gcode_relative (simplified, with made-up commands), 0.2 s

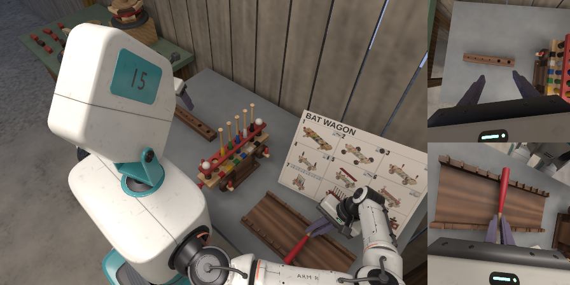R 418 -304 35, -26 33 -91, 0 94 34, 9. L 424 332 242, 33 8 -94, 25 -97 0, 80. Base. Camera -34 -402 987, 41 50 -76, 71 -70 -9

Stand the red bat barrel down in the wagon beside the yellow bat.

T1 G91 G1 X0.2 Y0.1 Z2.7 A0.0 B0.0 C0.0 S0.1
